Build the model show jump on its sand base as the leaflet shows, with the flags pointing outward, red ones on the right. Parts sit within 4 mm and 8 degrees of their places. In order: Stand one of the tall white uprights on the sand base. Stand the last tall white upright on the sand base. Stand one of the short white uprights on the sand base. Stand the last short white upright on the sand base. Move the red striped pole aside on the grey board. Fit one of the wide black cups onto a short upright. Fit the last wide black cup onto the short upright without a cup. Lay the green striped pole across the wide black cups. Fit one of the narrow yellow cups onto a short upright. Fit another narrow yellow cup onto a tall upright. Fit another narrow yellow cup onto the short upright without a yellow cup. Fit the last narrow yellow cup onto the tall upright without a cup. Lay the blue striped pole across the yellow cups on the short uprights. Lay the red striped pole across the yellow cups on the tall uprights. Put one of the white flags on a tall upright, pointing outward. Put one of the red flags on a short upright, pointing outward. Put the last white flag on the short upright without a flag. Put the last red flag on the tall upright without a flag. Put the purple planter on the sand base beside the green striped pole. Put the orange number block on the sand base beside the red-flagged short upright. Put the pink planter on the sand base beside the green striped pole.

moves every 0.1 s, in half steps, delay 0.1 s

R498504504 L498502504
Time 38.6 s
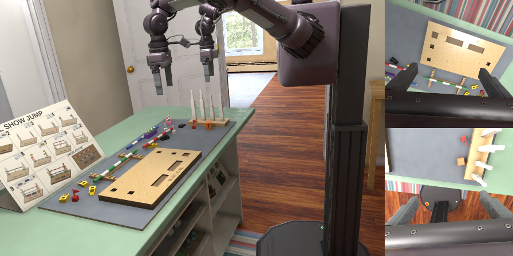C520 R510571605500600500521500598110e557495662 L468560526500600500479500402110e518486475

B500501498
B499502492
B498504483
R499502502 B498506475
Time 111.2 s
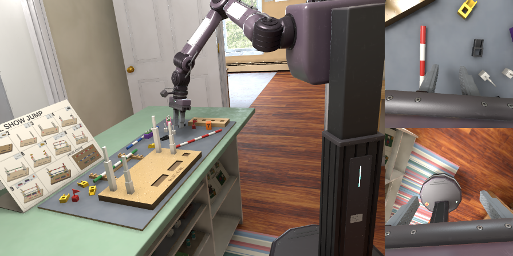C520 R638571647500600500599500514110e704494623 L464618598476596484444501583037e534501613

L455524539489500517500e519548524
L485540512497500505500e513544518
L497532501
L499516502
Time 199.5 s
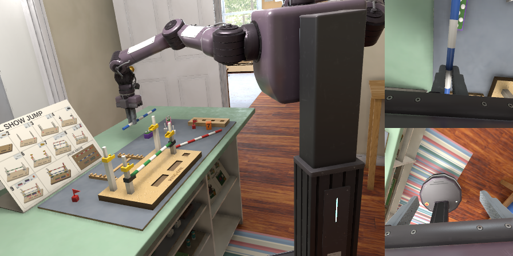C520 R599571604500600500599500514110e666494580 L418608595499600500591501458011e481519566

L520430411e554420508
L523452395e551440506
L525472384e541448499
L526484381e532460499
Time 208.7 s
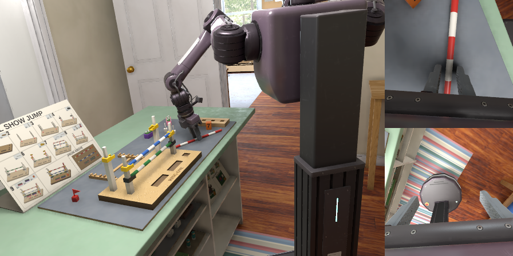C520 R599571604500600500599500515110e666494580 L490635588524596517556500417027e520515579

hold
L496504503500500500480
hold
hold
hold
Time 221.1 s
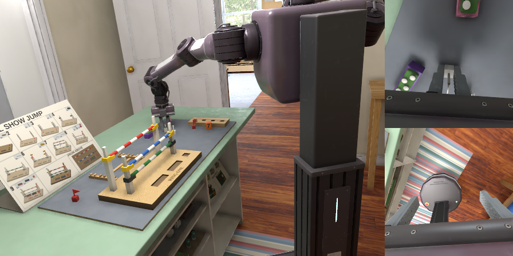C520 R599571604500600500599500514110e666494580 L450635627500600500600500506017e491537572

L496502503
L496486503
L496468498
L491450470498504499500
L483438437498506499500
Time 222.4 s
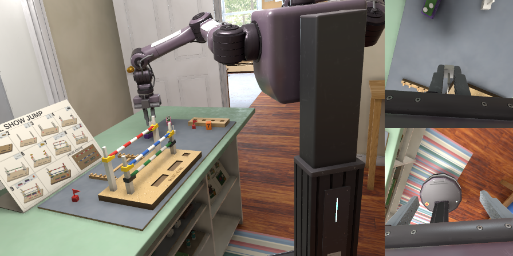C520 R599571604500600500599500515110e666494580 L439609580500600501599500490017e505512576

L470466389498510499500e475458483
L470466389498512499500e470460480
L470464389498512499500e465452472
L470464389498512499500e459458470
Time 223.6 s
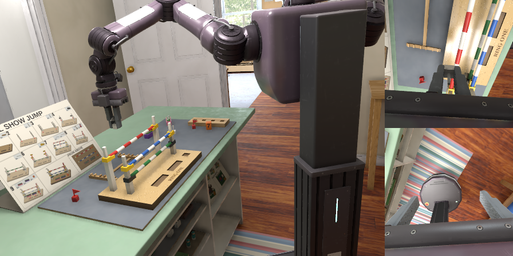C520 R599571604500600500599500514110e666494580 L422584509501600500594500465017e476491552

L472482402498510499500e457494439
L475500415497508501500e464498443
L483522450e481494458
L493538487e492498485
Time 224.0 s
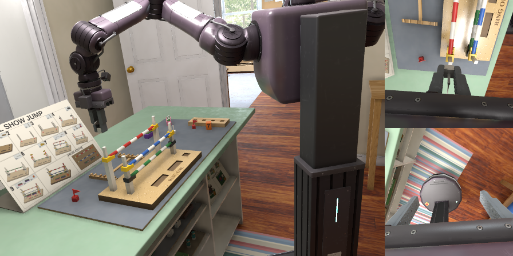C520 R599571604500600500599500514110e666494580 L416580485500600500591500458017e465488534

L498532504
L498518504
L497510501500502500500
hold
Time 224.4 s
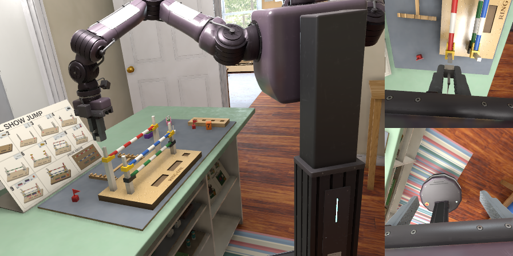C520 R599571604500600500599500514110e666494580 L416585485500600500591500458017e464489534

L497504501
L496504503
hold
hold
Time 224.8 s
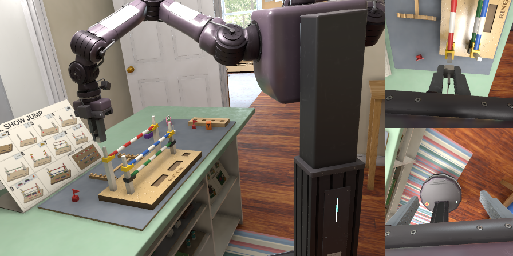C520 R599571604500600500599500514110e666494580 L416585485500600500590500457017e464489534

hold
hold
hold
L497502501
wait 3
L499506502
L500510504497498501500
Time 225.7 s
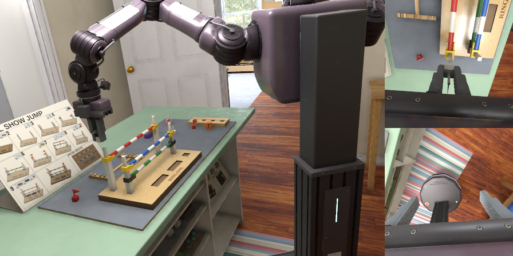C520 R599571604500600500599500514110e666494580 L416585484500600500590500457017e464489534

L500512504495498502500
L501512507495500502500
L501512507495500502500
L500512504495500502500
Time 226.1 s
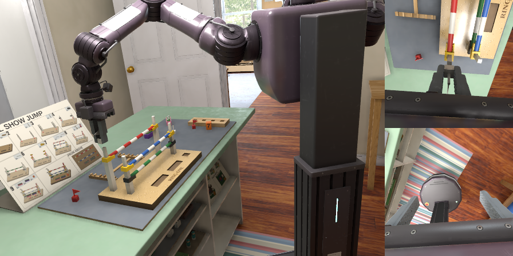C520 R599571604500600500599500514110e666494580 L416587485499600496591500458017e466490538

L500514504
L499514502
L497514501
L497516501
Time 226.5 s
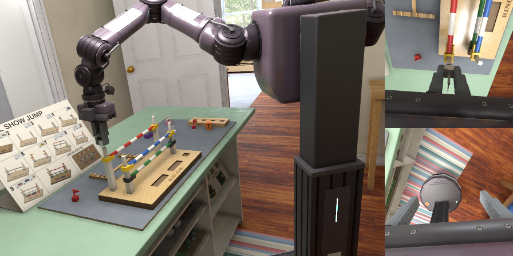C520 R599571604500600500599500514110e666494580 L417589486498600495591500458017e466491539

L498516504
L498514504
L497504501
L497504501
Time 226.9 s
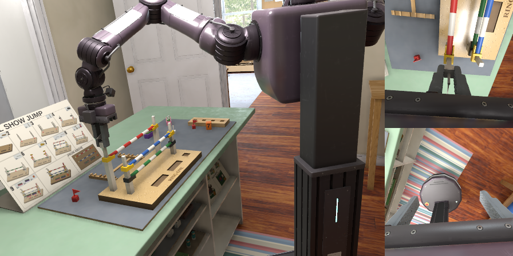C520 R599571604500600500599500514110e666494580 L417590486498600495591500458017e465492539

hold
hold
hold
hold
L495492502
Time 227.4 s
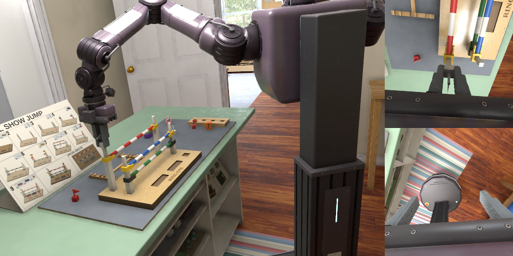C520 R599571604500600500599500514110e666494580 L417590486498600495591500458017e465492539

L496482500
L495478497
L496480495
L495488497
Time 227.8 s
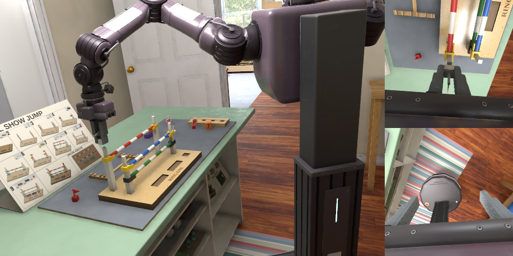C520 R599571604500600500599500514110e666494580 L416586485498600495591500458017e466490538

hold
hold
hold
L498506504
L500510504
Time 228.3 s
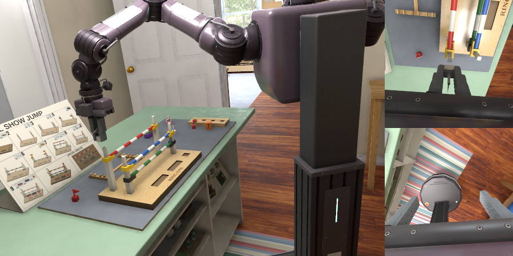C520 R599571604500600500599500514110e666494580 L416585485498600495591500458017e466490538

L501512507
L501514507
L501514507
L499514506
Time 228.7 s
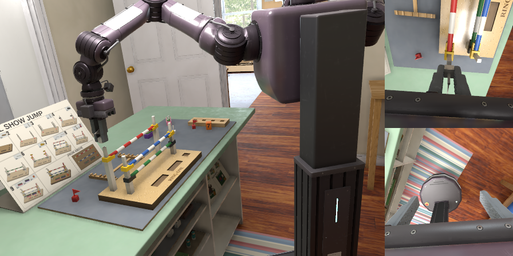C520 R599571604500600500599500514110e666494580 L417587486498600495591500458017e466491539

L498514504
L496514503
L496514503
L497514501
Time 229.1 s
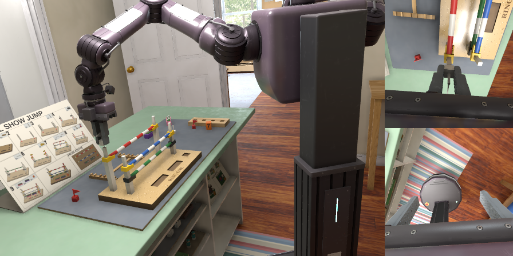C520 R599571604500600500599500514110e666494580 L417589486498600495591500458017e466492539

L499516502
L497516501
L497514501
L496514503
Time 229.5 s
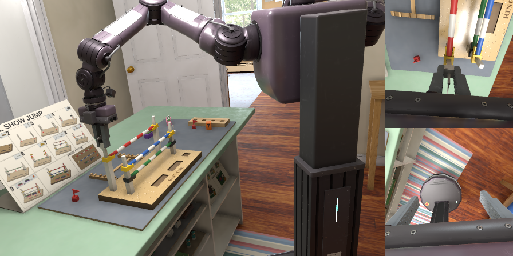C520 R599571604500600500599500514110e666494580 L417591486498600495591500458017e465493539

L498514504
L498514504
L497516501
L497516501
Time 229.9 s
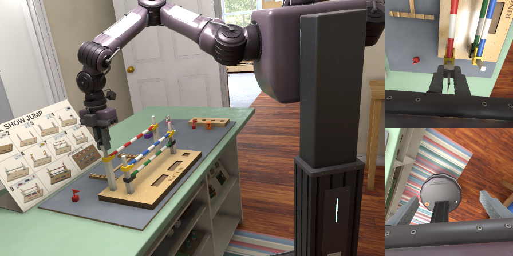C520 R599571604500600500599500514110e666494580 L417594486498600495591500458017e464494539

L498504504
hold
hold
L497504501
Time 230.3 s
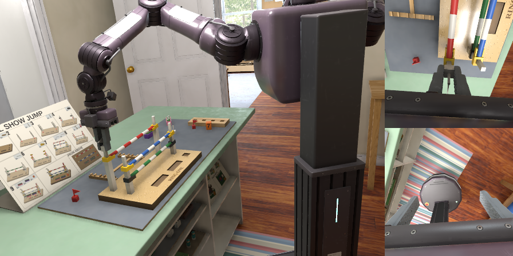C520 R599571604500600500599500514110e666494580 L417594486498600495591500458017e464494539

hold
hold
L497504501500500500512
hold
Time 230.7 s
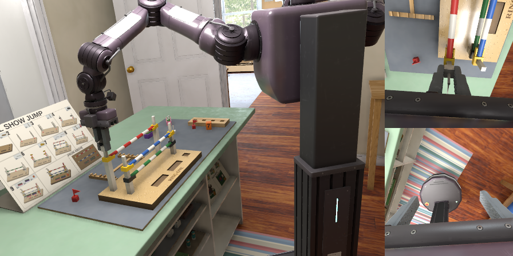C520 R599571604500600500599500514110e666494580 L417594486498600495591500458017e464494539

hold
hold
hold
hold
hold
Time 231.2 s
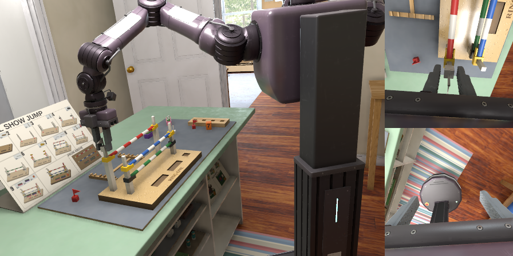C520 R599571604500600500599500514110e666494580 L417594486498600495591500458029e464494539

hold
L497484501
L499462506500502500503
L513450532500506500500
L527452561500512500500
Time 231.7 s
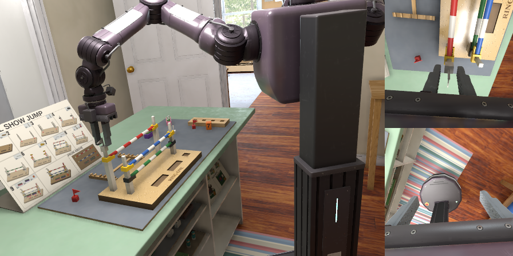C520 R599571604500600500599500514110e666494580 L418586489498600495590500456029e468491542

L542476592500520500500
L550502612501524498500
L551516617501524498500e586494568
L552518616501526498500e591494559
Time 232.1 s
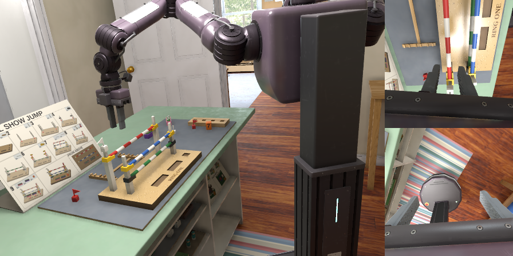C520 R599571604500600500599500514110e666494580 L429584511497600496581500442032e485489557

L555516615501526498500e595498552
L554516616501526498500e597500544
L553516618501524498500
L554516616501524498500
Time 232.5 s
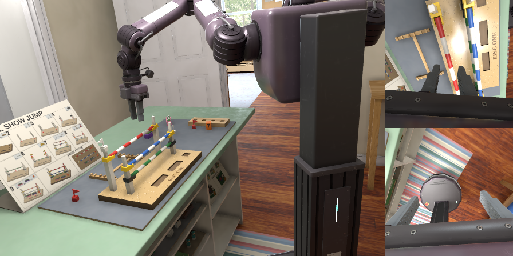C520 R599571604500600500599500514110e666494580 L441587537497600497568500427032e505490567

L552516616501526498500
L551516617501526498500
L554516616501526498500e577502504
L554514616501526498500
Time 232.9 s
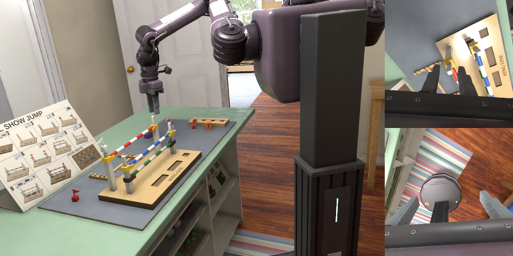C520 R599571604500600500599500514110e666494580 L452589559497600498555500416032e518492571

L553514618501524498500
L554516616502524496500
L552516616504526497500
L551516617503526499500e533506497
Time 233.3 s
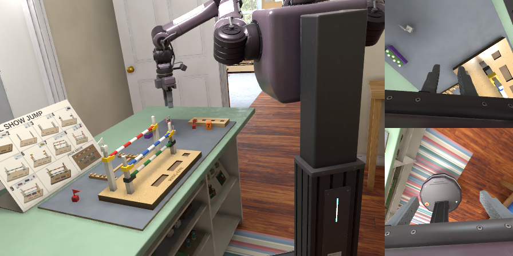C520 R599571604500600500599500514110e666494580 L465592584498600499538499407032e530494572

L553516618501526498500e523506499
L552518616501524498500e514512503
L551526613501524498500
L548536606501524498500
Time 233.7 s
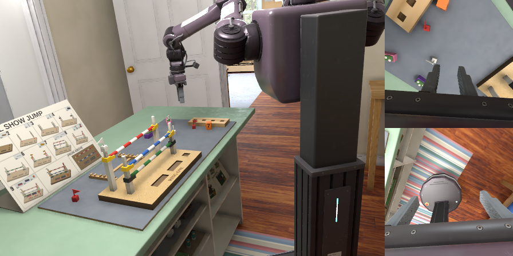C520 R599571604500600500599500514110e666494580 L478596613499600499517500401032e533499573

L539552586501518498500
L525566560501512498500
L512580533
L501588512502502501500
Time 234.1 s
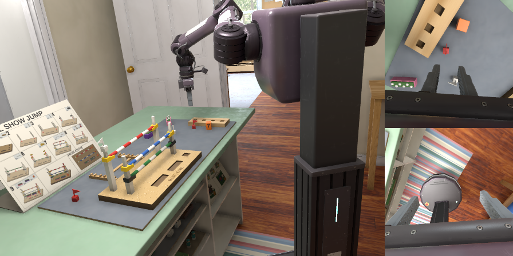C520 R599571604500600500599500514110e666494580 L485609627500600499507499400032e529509577

L498576504
L497558501e500524504
L497534501e499508502
L497516501
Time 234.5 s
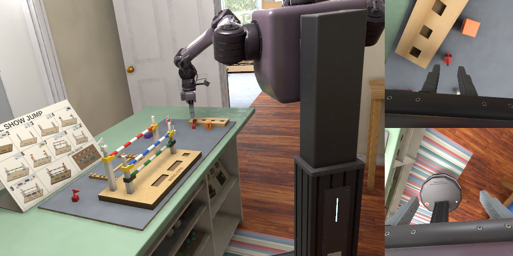C520 R599571604500600500599500514110e666494580 L485621627499600500506500400032e527515579

hold
hold
hold
L496516503
L497530505500498500500
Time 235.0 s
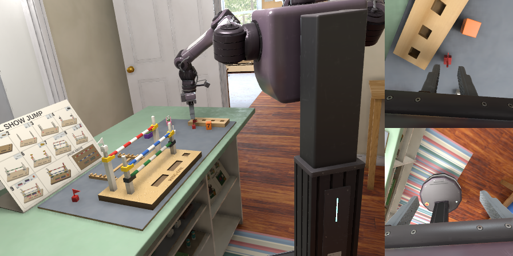C520 R599571604500600500599500514110e666494580 L485621627499600500506500400032e527515579

L499540506
L497546505501498498500
L498546504
L497540501
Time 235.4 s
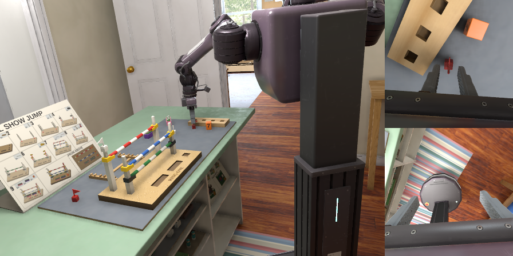C520 R599571604500600500599500514110e666494580 L485630627500600500508500400032e525522579

L497530501
L499520502
L498510504
hold
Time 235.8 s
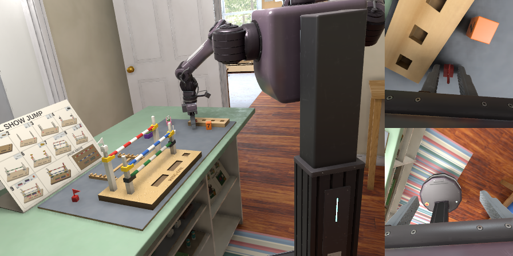C520 R599571604500600500599500514110e666494580 L485635628500600500508500400032e524525579

hold
L499504502498500499478
hold
L497504501500500500500
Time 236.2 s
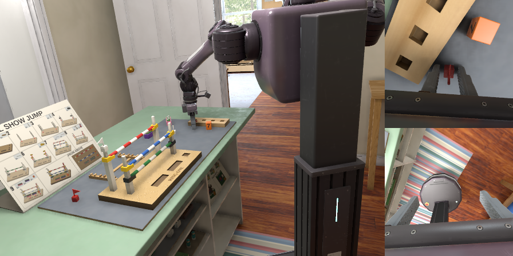C520 R599571604500600500599500514110e666494580 L485635628500600500508500400025e523525579

hold
hold
hold
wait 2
L497486501
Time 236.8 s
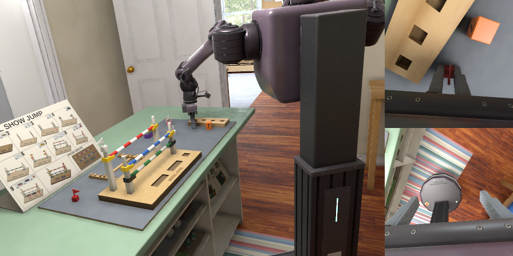C520 R599571604500600500599500514110e666494580 L485635627500600500508500400017e524525579

L496464498
L494434486500494500500
L489414465500486500500e536422487
L482418439498476499500
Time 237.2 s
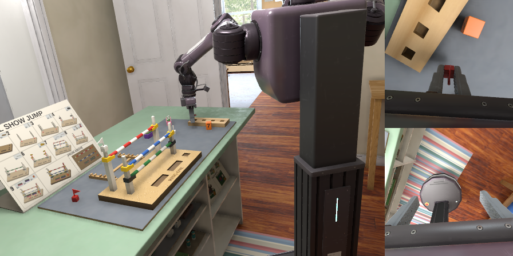C520 R599571604500600500599500514110e666494580 L484621624499600501513501401017e529514578

L477434415498468499500
L470448403498464499500
L468454397498462499500e522438475
L469458396498460499500e510430472
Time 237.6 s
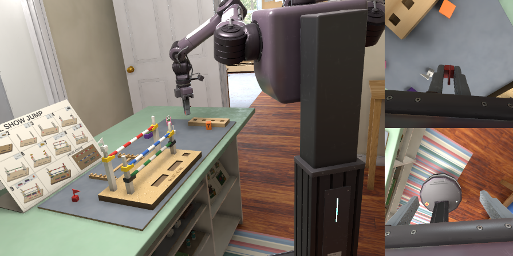C520 R599571604500600500599500514110e666494580 L478607603500600501538501408017e534501574

L471458397498460499500e502428467
L471456397498462499500e498430465
L470456394497462501500e500442466
L470458394497462501500e502452470
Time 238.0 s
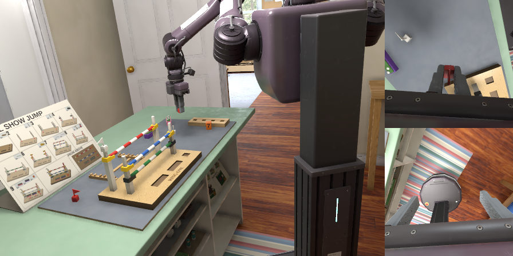C520 R599571604500600500599500515110e666494580 L473597579499600501564501423017e532487567

L469458396498460499500
L468456397498460499500
L470460398498462499500
L473476405498466499500
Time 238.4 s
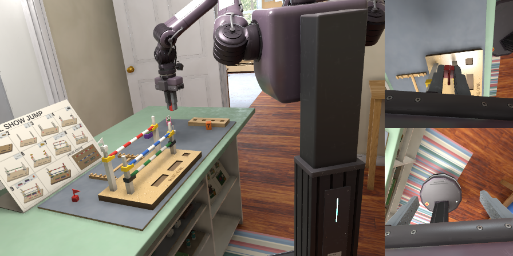C520 R599571604500600500599500514110e666494580 L467587556500600500583500445017e529479562

L476496420498470499500e476482485
L483520455498482499500e480494496
L491534486
L496530503
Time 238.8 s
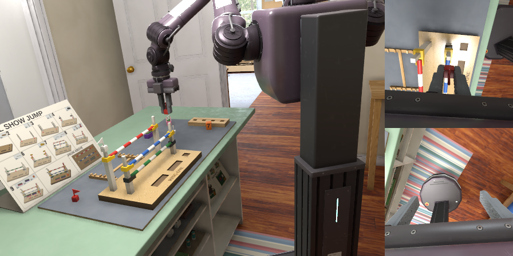C520 R599571604500600500599500514110e666494580 L464589545500600500590499457017e522478562

L496518503
L497510501
L497506501
hold
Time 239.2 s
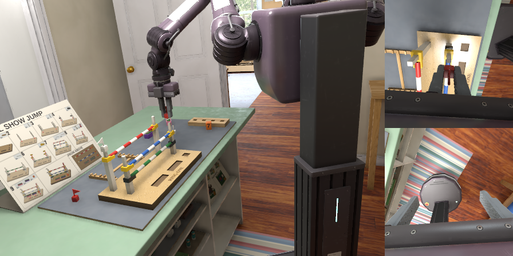C520 R599571604500600500599500514110e666494580 L464591545500600500590500457017e521479563

hold
hold
L498508504
L499510506503500499500
L499512506505498498500
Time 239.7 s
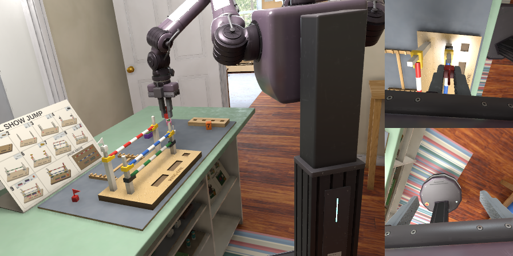C520 R599571604500600500599500514110e666494580 L464592545500600500590500457017e521479563

L499514506505498498500
L500514509505500498500
L501514507
L498514504501500498500
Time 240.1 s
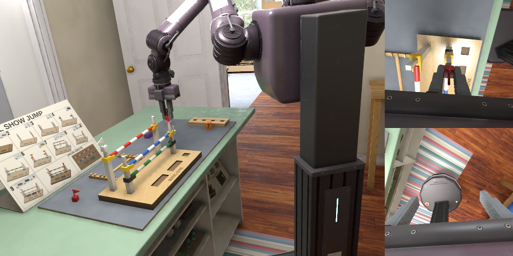C520 R599571604500600500599500515110e666494580 L464594546501600504591500458017e518480563

L497516501
L497516501
L496514503
L496514503
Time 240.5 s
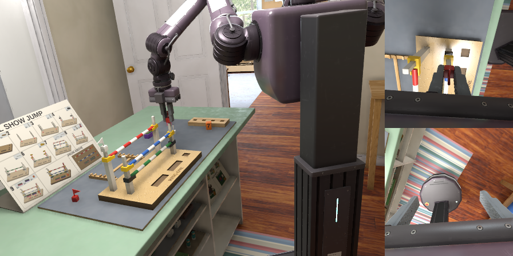C520 R599571604500600500599500514110e666494580 L464596546502600504591500458017e516481564

L499514502
L499514502
L497516501
L496516503
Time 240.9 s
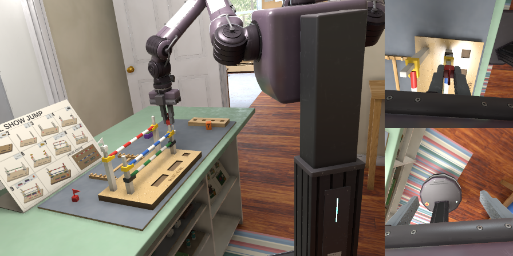C520 R599571604500600500599500514110e666494580 L465599546502600504591500458017e515483565

L496514503
L497510501
hold
hold
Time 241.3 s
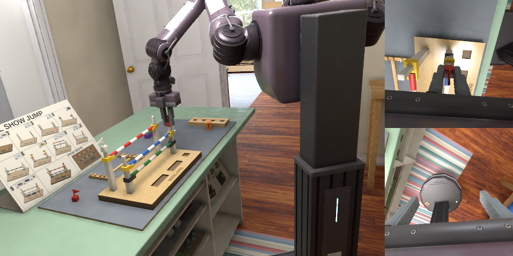C520 R599571604500600500599500514110e666494580 L464600546502600504591500458017e514484565

hold
L496504503
hold
hold
hold
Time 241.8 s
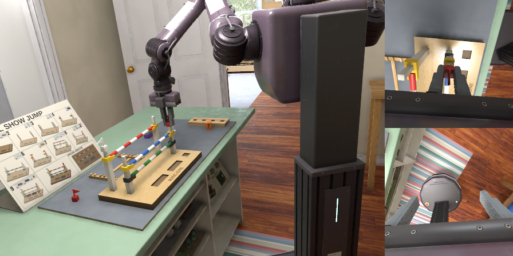C520 R599571604500600500599500514110e666494580 L464600547502600504591500458017e514484565

L497504501500500500512
hold
hold
hold
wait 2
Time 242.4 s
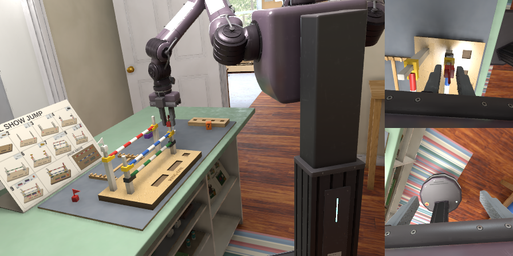C520 R599571604500600500599500514110e666494580 L464600546502600504591500458029e514484565

hold
hold
L499488502
L497470501
L497450501
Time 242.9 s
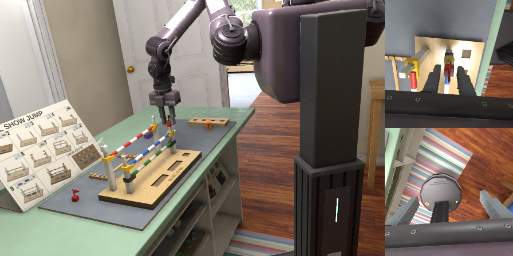C520 R599571604500600500599500514110e666494580 L464597546502600504591500458029e516482564

L498440508500500500503
L497446532498496499500
L494462563498490499500e544480480
L490498592498486499500e525496495
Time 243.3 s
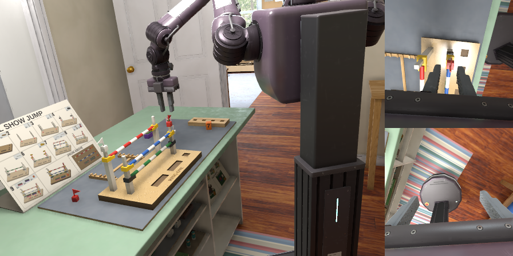C520 R599571604500600500599500514110e666494580 L464584553501600504592500461029e524476560

L491530608497484501500e510514512
L490544614497484501500e499522520
L492546615498484499500e492524520
L494544614500482500500e487526520
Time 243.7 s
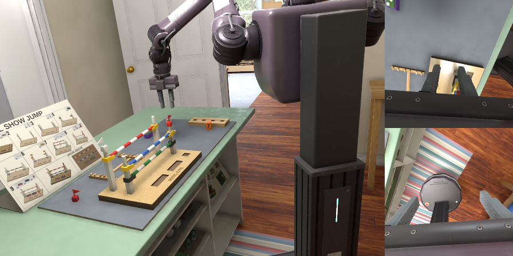C520 R599571604500600500599500515110e666494580 L462592577501600502596499473032e522481564

L492544613499482502500e483528520
L492544613499484502500e480540526
L492546613500484500500e487560534
L491554604500484500500e491578538
